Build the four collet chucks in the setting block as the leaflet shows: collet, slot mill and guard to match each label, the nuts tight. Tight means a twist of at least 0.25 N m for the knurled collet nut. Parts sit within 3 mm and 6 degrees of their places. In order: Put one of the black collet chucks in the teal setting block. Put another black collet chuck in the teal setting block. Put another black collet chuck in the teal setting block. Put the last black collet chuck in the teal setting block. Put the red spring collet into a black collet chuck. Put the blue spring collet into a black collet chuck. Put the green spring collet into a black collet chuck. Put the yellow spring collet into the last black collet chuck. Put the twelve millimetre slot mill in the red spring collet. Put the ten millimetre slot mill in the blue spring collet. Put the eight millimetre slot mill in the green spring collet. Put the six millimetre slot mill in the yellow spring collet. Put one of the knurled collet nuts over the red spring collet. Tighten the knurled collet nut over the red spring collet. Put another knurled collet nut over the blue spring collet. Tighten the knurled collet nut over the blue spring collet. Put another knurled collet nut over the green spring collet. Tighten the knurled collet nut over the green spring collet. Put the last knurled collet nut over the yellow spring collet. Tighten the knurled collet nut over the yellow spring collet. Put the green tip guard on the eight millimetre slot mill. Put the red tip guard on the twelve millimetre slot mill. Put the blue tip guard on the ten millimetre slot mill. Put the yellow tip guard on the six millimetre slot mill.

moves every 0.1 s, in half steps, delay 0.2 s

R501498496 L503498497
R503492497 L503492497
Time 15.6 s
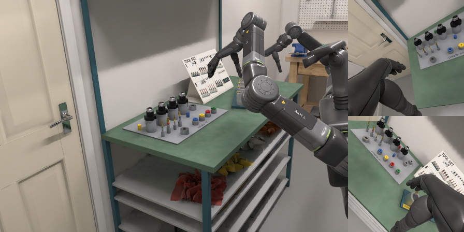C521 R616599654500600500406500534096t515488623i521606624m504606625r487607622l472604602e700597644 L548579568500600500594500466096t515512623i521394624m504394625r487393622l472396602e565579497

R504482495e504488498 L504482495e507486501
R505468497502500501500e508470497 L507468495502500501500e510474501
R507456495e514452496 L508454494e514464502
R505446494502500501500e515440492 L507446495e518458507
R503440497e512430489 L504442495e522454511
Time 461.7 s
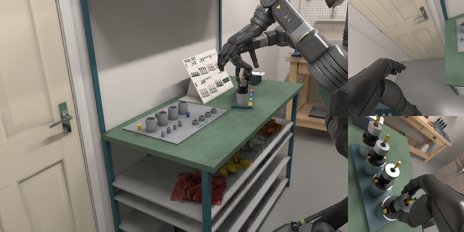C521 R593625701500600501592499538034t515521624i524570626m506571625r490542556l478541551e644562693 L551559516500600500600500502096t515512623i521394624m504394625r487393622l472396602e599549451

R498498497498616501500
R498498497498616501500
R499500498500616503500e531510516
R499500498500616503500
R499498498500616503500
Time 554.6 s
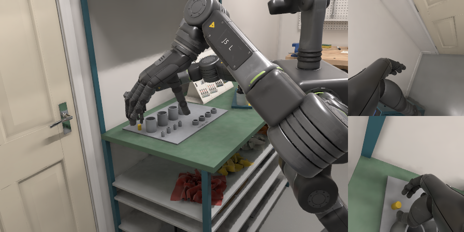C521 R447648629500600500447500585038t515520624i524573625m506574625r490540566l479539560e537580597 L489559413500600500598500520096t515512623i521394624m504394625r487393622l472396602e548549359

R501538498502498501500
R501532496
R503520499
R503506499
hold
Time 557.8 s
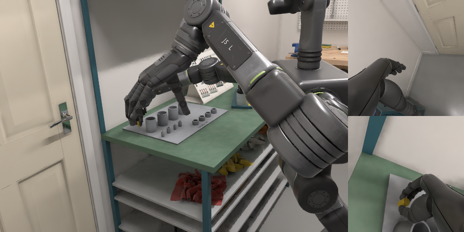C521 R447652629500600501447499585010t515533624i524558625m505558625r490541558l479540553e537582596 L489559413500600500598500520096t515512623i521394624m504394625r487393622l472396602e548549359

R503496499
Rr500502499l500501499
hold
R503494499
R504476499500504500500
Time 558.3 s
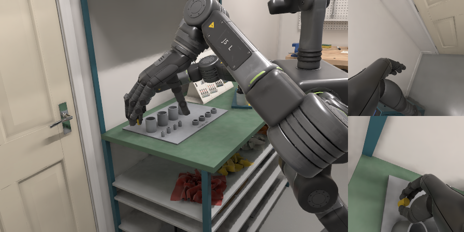C521 R447650628500600500447500585010t515533624i524558625m505558625r490542556l478541552e537580596 L489559413500600500598500520096t515512623i521394624m504394625r487393622l472396602e548549359

R508456503500508500500
R524430510499512502500
R544418519500518500500
R572426531500522500500
R590446539502526501500
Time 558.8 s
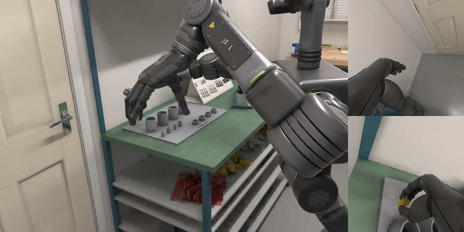C521 R450640630499600500452499588010t515533624i524558625m505558625r490543556l478542551e541574601 L489559413500600500598500520096t515512623i521394624m504394625r487393622l472396602e548549359

R604464548502528501500
R606472549501530498500
R608476549501534498500
R607476547501536498500
R607476547501536498500
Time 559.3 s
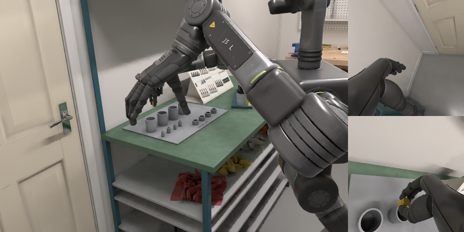C521 R471630640499600502471498596010t515533624i524558625m505557625r490543556l478542551e557570610 L489559413500600500598500520096t515512623i521394624m504394625r487393622l472396602e548549359

R605476546501536498500
R606476549503538499500i498492497m501495498
R606476549503540499500
R604474548503540499500
R603476546501540498500
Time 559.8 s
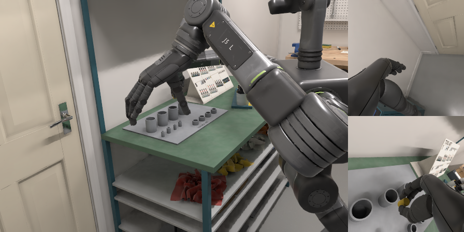C521 R497624652500600503502497600010t515533624i524558625m506558625r490543556l478542551e575571617 L489559413500600500598500520096t515512623i521394624m504394625r487393622l472396602e548549359

R603476546501540498500
R602476548501540498500
R602476548503540497500
R602476548503540497500
R603474546501540498500
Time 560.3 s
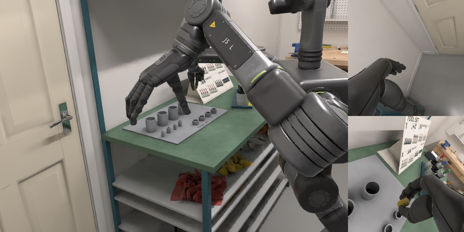C521 R523619664502600504536496593010t515533624i524557625m507558625r490543556l478542551e590574619 L490559413500600500598500520096t515512623i521394624m504394625r487393622l472396602e548549359

R602474548501538498500e535516497
R602474548501536496500e531516496
R604476548501536496500e527516494
R603474546503534499500e522512497
R603476546503532499500
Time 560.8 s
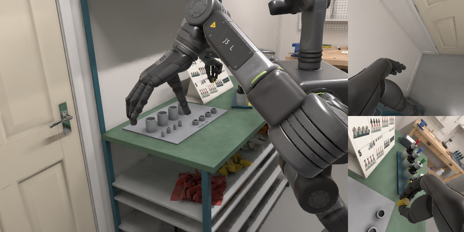C521 R549613677505600504565494576010t515533624i524557625m507558625r490543556l478542551e599578619 L490559413500600500598500520096t515512623i521394624m504394625r487393622l472396602e548550359

R602476548501530496500
R604478548501528496500
R602478548501526496500e510484501
R598482546501524498500e508478501
R582496539503518499500e506478500 Le499498502
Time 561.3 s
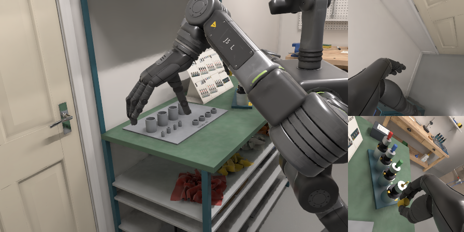C521 R575607689507600502583493555010t515533624i524557625m507558625r490543556l478542551e604579618 L490559413500600500598500520096t515512623i521394624m504394625r487393622l472396602e548550359

R560510529503510499500e505488498
R531516515e504494499
R511514506e504496499
hold
R497500497
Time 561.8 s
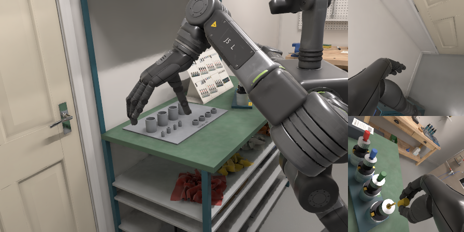C521 R594608698508600501590493544010t515533624i524557625m507558625r490543556l478542551e606575618 L490559413500600500598500520096t515512623i521394624m504394625r487393622l472396602e548549358

hold
hold
R498498499500502500500
hold
hold
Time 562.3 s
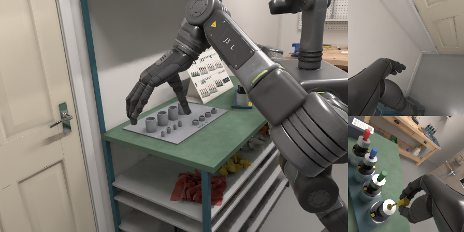C521 R594609698508600502590492544010t515533624i524557625m507558625r490543556l478542551e606575618 L490559413500600500598500520096t515512623i521394624m504394625r487393622l472396602e548549359

R497496497
R496492501501500498500
R491488508498500495500
R486490510
R487498506
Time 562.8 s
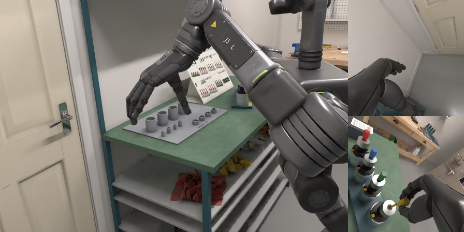C521 R594608699509600501590491543010t515533624i524557625m507558625r490543556l478542551e603575618 L490559413500600500598500520096t515512623i521394624m504394625r487393622l472396602e548549359

R493502502
hold
hold
hold
hold
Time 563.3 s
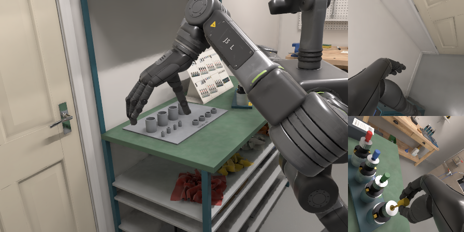C521 R593609701510599501590491543010t515533624i524557625m507558625r490543556l478542551e600574619 L490559413500600500598500520096t515512623i521394624m504394625r487393622l472396602e548549359

hold
hold
R496498499
hold
R495496496
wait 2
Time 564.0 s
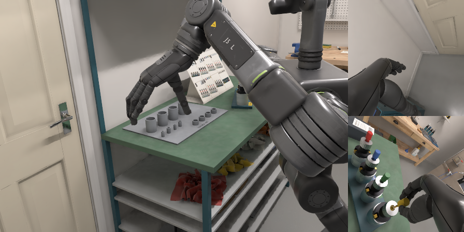C521 R592609701510600501590491543010t515533624i524557625m507558625r490543556l478542551e600574619 L490559413500600500598500520096t515512623i521394624m504394625r487393622l472396602e548549359

hold
R499500497
hold
R499502497
R497504497
R497506497
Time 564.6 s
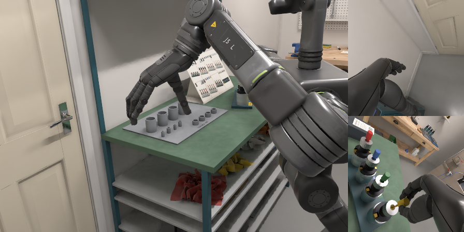C521 R592609700510600501590491543010t515533624i524557625m507558625r490543556l478542551e600574619 L490559413500600500598500520096t515512623i521394624m504394625r487393622l472396602e548549359

R499504497
R499504497
R499506497t503512497m499495498
hold
hold
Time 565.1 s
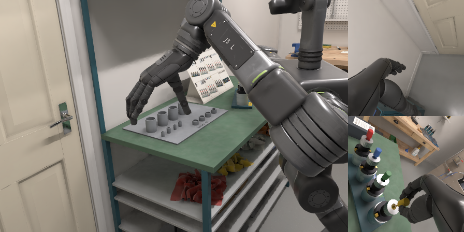C521 R592611700510599501590491543010t515533624i524557625m507558625r490543556l478542551e601575619 L490559413500600500598500520096t515512623i521394624m504394625r487393622l472396602e548549359

hold
hold
hold
R498516499
R500528500
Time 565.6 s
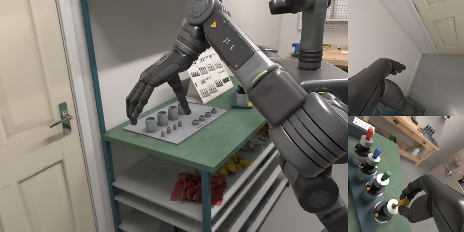C521 R592611700510599501590491543010t516532624i524557625m506557625r490543556l478542551e601575619 L490559413500600500598500520096t515512623i521394624m504394625r487393622l472396602e548549359

R500532500
R500524500t500513496m500497499
R496510499
hold
hold
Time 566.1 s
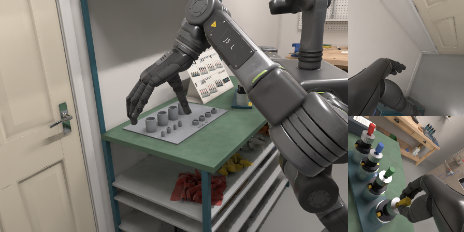C521 R592617701510600501590491543009t516533624i524558625m505558625r490543556l478542551e601575619 L490559414500600500598500520096t515512623i521394624m504394625r487393622l472396602e548549359

Rt502511497i498491497m500494498
hold
R498500499
R498502499
R497504497
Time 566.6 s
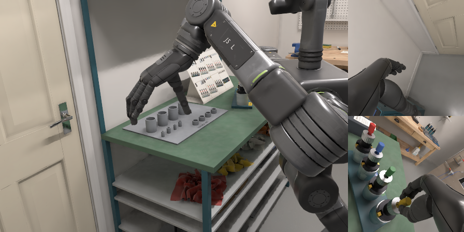C521 R592617700510600501590491543009t516534624i523558626m505558626r490543556l478542551e602575619 L490559413500600500598500520096t515512623i521394624m504394625r487393622l472396602e548549359

R497504497
R497504497
hold
hold
hold
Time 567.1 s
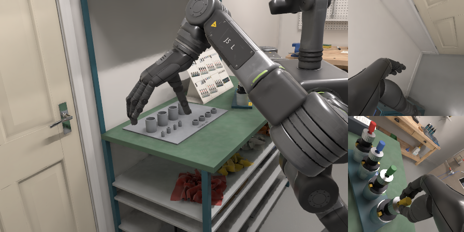C521 R592618700510600501590491543009t516534624i523558626m505558626r490543556l478542551e602575619 L490559413500600500598500520096t515512623i521394624m504394625r487393622l472396602e548549359

Rt500505498i499495498m500497498
Rt500499500i500499500m500499500
Ri500501500m500501500
R498498499t500499500i500502500m500502500
R498498499t500498500i500502500m500503500
Rt500497500i500503500m500503500
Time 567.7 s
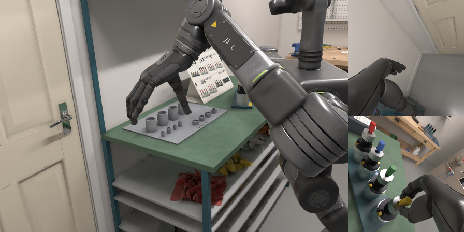C521 R592618700510600501590491543012t515532624i524559626m505559626r490543556l478542551e602575619 L490559413500600500598500520096t515512623i521394624m504394625r487393622l472396602e548549359

Rt500492500i500509499m500510499r500499504l500499503
Rt500489500i500512499m501512499
Rt500492501i500510500r500498507l501498506
Rt500496500
Rr500501503l500500503
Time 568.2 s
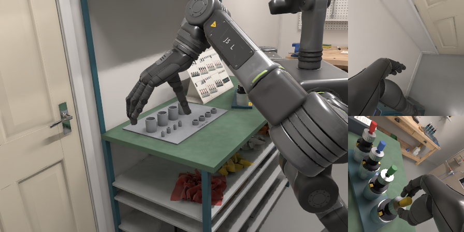C521 R592618701510600501590491543029t515525624i524568625m505569625r490542559l478541553e601575619 L490559413500600500598500520096t515512623i521394624m504394625r487393622l472396602e548549359

Rr500500502l500500502
R499488497500498500500r500500502
R499470497499494502500
R499452496499486504500r500499501l501500501
R504444495498474506500r500499501
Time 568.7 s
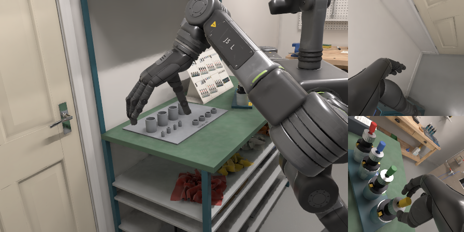C521 R592617701510600501589491544038t515521624i524573626m506574625r490541565l478539559e602575619 L490559413500600500598500520096t515512623i521394624m504394625r487393622l472396602e548549359

R508442496499466508500
R512442496499464510500
R516444495499466508500
R519446494498470506500e542486487
R516454495498476506500e533480490
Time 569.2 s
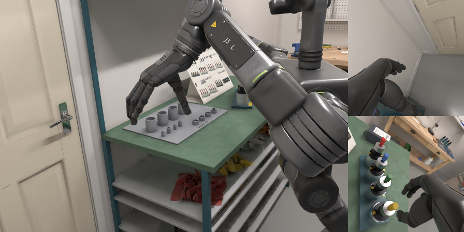C521 R594604700503600501576497564038t515521624i524573626m506574625r490540566l479539559e611574617 L490559413500600500598500520096t515512623i521394624m504394625r487393622l472396602e548549359

R508470494e520488492
hold
R499496497
R498498499500500500500
hold
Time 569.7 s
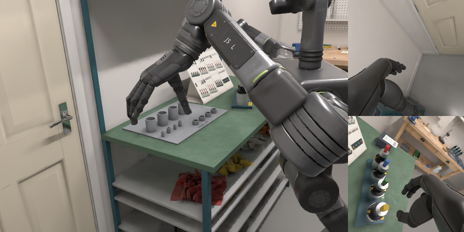C521 R597596699500600500567500574038t515521624i524573626m506574625r490540566l479539559e618572615 L490559413500600500598500520096t515512623i521394624m504394625r487393622l472396602e548549359

hold
hold
hold
hold
hold
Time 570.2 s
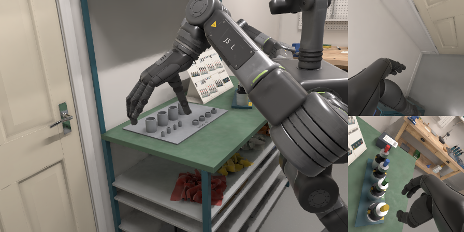C521 R597596699500600500567500574038t515521624i524573626m506574625r490540566l479539559e618572615 L490559413500600500598500520096t515512623i521394624m504394625r487393622l472396602e548549359

hold
hold
hold
hold
hold
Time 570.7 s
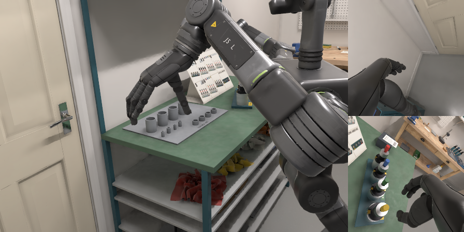C521 R597597699500600500567500574038t515521624i524573626m506574625r490540566l479539559e618572615 L490559413500600500598500520096t515512623i521394624m504394625r487393622l472396602e548549359

done
